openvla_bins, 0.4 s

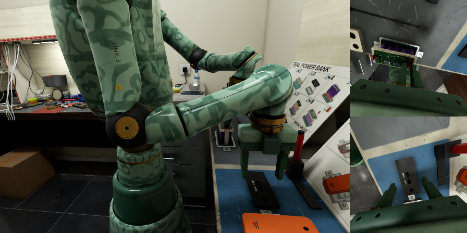R 208 136 442, 7 94 33, 99 -2 -16, 68. L 185 16 650, -18 91 36, -14 34 -93, 11. Base. Camera 338, -6 -94 -33

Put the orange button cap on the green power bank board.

128 128 128 128 128 128 158 128 130 129 125 137 104 18 128 128 128
